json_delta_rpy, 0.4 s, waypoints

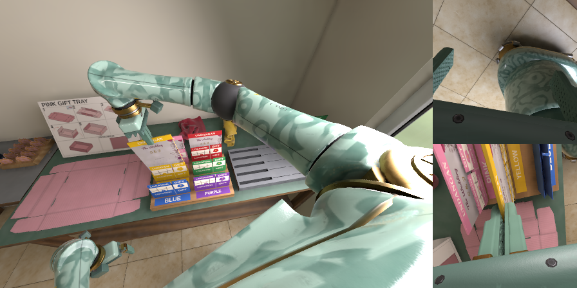R 526 -29 1071, -4 -10 -99, -93 37 0, 3. L 346 264 736, 0 0 -100, 0 -100 0, 110. Base. Head -32 48. Camera 113 -42 1434, 57 -35 -74, -53 -85 0

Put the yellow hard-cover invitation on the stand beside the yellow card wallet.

{"right": {"position": {"x": -7.0, "y": -13.7, "z": -38.4}, "rotation": {"roll": 3.9, "pitch": -1.6, "yaw": -0.1}, "grip": 0.00}, "left": {"position": {"x": -0.1, "y": -0.1, "z": 0.1}}, "base": {"forward": -0.1, "left": -0.1, "turn_left": 0.0}}
